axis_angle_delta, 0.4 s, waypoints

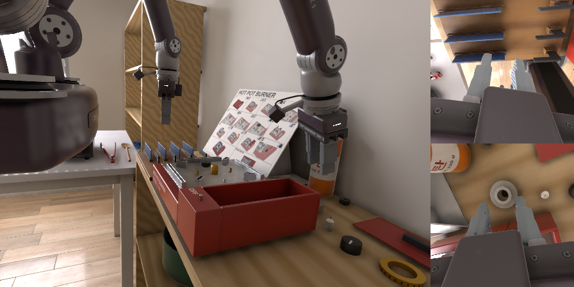R 585 -121 121, 33 11 -94, -18 -97 -18, 36. L 349 301 151, -1 0 -100, -26 -97 0, 30. Base. Camera 158 -492 262, 41 88 -22, 91 -41 7

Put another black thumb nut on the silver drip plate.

right position: 9.9 0.8 -1.8; rotation: -0.28 -0.35 0.90 27.6
left position: 0.0 0.0 0.0
base: 0.0 0.0 0.0
